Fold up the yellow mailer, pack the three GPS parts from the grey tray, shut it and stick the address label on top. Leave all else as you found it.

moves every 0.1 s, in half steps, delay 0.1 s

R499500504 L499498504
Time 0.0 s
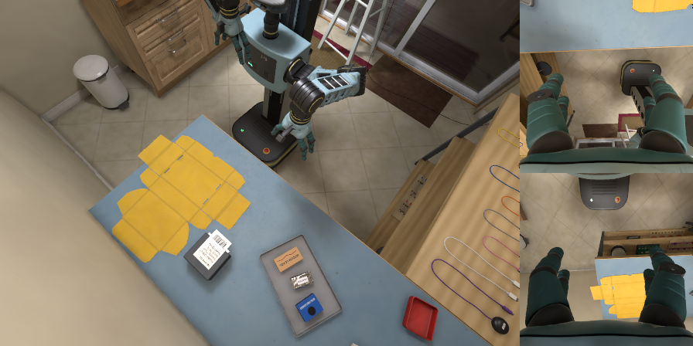C568 R474665442500600500573500432112t519434631i519566631m481566631r481434631e442639505 L528674352500600500427500568112t519566631i519434631m481434631r481566631e576655399

R499496504 L500496502
R499490504e500490498 L500488502e498490500
R501478502e500478498 L501478502e500480500
R501466502e500464498 L501464504e500466500
R501454502e500454498 L501452504e500454500
R499442504e500448498 L499440504e496446499
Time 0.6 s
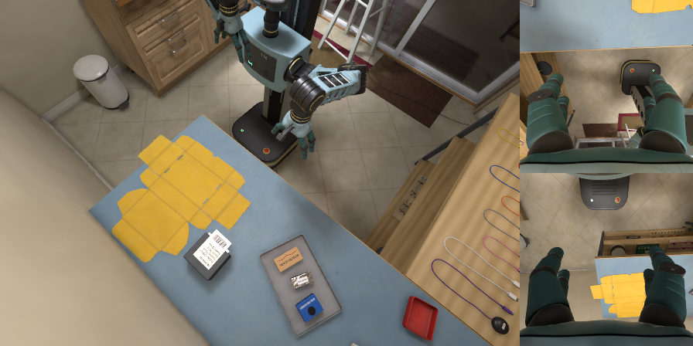C568 R474662442500600500573500432112t519434631i519566631m481566631r481434631e443637505 L528672352500600500427500568112t519566631i519434631m481434631r481566631e575653399

R499430504e503444495 L499430504e492440500
R499432504e503444497 L499432504e494440501
R499438504e503444497 L500438502e496442499
R499442504e500444498 L501442502e498444500
R501442504e500444498 L501442502e498444500
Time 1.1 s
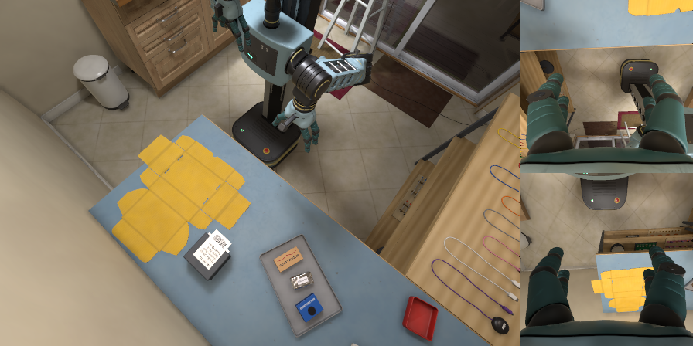C568 R474650442500600500573500432112t519434631i519566631m481566631r481434631e443626505 L528659352500600500427500568112t519566631i519434631m481434631r481566631e575641399

R501444502e500444498 L499444504e500444500
R501444502e500444498 L499442504e500442500
R500442502e500442498 L499440504e498442500
R499442504e500442500 L499440504e500442500
R499442504e500442500 L499440504e498442500
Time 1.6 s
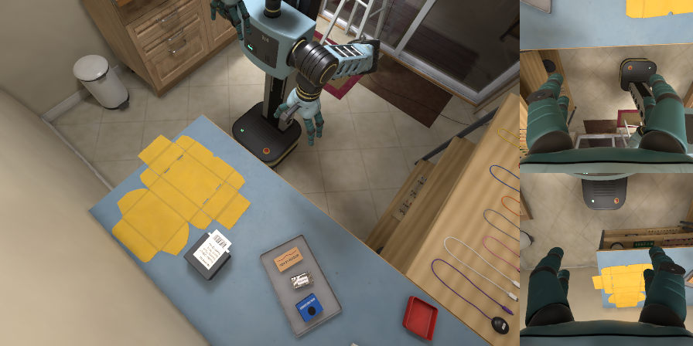C568 R474639442500600500573500432112t519434631i519566631m481566631r481434631e443615504 L528648352500600500427500568112t519566631i519434631m481434631r481566631e575630400

R499442504e500442498 L499440504e498442500
R499442504e498444500 L501442504e500444498
R499442504e499444498 L501442502e500444498
R501442504e499444498 L501442502e500444498
R501440504e500442498 L500440502e498442500
